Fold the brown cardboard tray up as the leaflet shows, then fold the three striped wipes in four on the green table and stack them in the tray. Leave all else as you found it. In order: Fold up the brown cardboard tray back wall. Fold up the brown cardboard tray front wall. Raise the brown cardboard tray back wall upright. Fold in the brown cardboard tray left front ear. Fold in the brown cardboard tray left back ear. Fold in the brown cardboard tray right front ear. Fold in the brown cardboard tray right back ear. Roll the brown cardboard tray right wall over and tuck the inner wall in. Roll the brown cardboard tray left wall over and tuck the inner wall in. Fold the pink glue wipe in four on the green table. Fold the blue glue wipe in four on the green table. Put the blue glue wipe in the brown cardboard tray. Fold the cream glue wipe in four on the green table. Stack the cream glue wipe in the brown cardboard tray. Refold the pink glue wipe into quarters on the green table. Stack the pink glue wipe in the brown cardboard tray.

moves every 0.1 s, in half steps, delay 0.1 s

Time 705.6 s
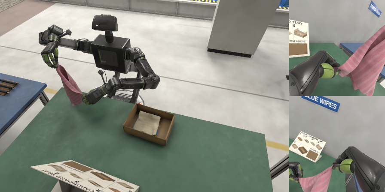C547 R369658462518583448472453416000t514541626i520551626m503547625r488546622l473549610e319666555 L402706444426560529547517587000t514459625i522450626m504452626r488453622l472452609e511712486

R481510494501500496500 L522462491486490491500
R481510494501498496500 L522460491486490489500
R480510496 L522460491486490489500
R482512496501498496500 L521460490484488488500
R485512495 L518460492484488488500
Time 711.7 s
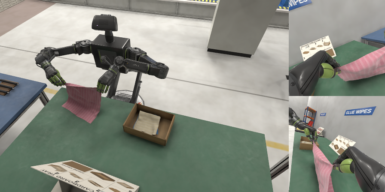C547 R362703477553580472535449421000t514541626i520551626m503548626r488546622l473549610e299709571 L424705460455586478529538588000t514459625i522450626m504452626r488453622l472452609e526697496

R518524551501502504500 L514516540502500498500
R516522550503502505500 L514518540503500497500
R516522550503500505500 L514518540503500497500
R514518540501500504500 L511514533502500498500
R510512529 L509510522
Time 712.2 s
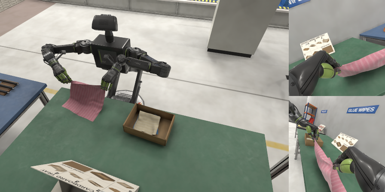C547 R366710490550582473535452420000t514541626i520551626m503548626r488546622l473549610e296708583 L428711471457588479530535589000t514459625i522450626m504452626r488453622l472452609e530698498

R505506515 L506506511
R501500504502500500500
R500498500
hold
hold
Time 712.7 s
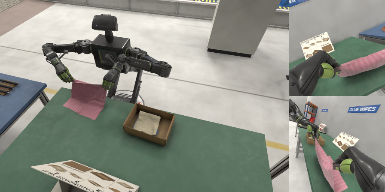C547 R368712494549583474536453419000t514541626i520551626m503548626r488546622l473549610e296708586 L429712474457588480530535589000t514459625i522450626m504452626r488453622l472452609e531699499

hold
hold
R497504497500498502500 L497500493502498498500
R493508492499496506500 L491504486505496497500
R491514486498492508500 L485508476509496496500
R488518479498490508500 L482510468511496494500
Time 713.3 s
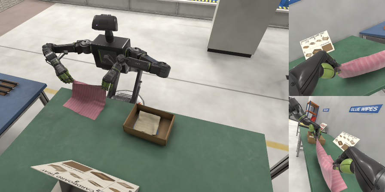C547 R367714493548584474539454420000t514541626i520551626m503548626r488546622l473549610e296708585 L427713472459589482529532590000t514459625i522450626m504452626r488453622l472452609e529698498

R489520477498492508500 L483510466512494492500
R486520479498492508500 L483512466512494492500
R486520479499494506500 L482514468511494494500
R486518479497494503500 L482516470511494494500
R488518479497494503500 L482516470510496494500e469496483
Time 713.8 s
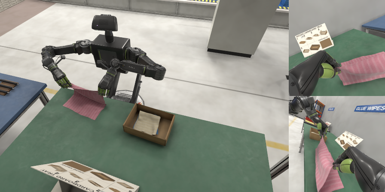C547 R363720487544587477547455424000t514541626i520551626m503548626r488546622l473549610e297711580 L422717463466593491526519595000t514459625i523450626m504452626r488453622l472452609e521698492

R488518479499494506500 L482518470510496494500e470492485
R488520479499494506500 L484518470510496494500e470496485
R488520479499494504500 L484518472511496494500
R490520479497494503500 L484520472511496494500
R490522479497494503500 L484522472510494494500
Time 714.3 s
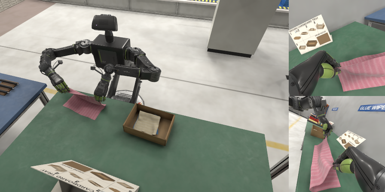C547 R359726480542588478554456428000t514541626i520551626m503548626r488546622l473549610e298714575 L417723454472596500523507597000t514458625i523450626m504452626r488453622l472452609e512697487

R490522481499496504500 L486524472510496494500
R489522483499496506500 L485526474511496494500
R490522481497494505500 L487526475511496494500
R492522482497494503500 L487526475510496494500i497512495
R491524484499494504500 L487526477511496494500
